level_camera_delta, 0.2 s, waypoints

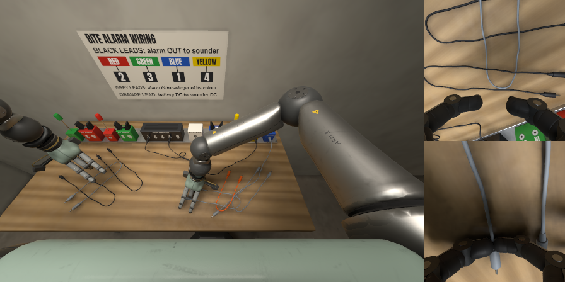R -83 659 235, -19 98 1, -30 -5 -95, 0, tips 0 -10 128, 23 98 133, 0 6 130, -23 96 134. L -518 533 297, 13 99 8, -77 5 64, 24, tips 0 22 129, 23 -101 131, 0 -20 131, -23 -102 130. Base. Head 0 52. Camera 660, 0 79 62, 100 0 0

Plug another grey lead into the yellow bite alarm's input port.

R500500500500500500501t500509494i500494505m500484489r500493505 L500500500500500500499t500500500i500497497m500500500r500499499 B500500500 E499500
